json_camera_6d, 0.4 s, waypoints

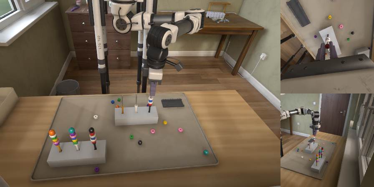R 51 -10 679, -5 77 64, -6 63 -77, 14. Base. Camera 1366, 5 -77 -63
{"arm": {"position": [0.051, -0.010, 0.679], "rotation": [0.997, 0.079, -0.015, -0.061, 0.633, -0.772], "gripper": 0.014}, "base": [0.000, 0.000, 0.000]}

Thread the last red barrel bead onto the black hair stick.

{"arm": {"position": [0.052, 0.004, 0.685], "rotation": [0.997, 0.078, -0.015, -0.061, 0.632, -0.772], "gripper": 0.000}, "base": [0.000, 0.000, 0.000]}
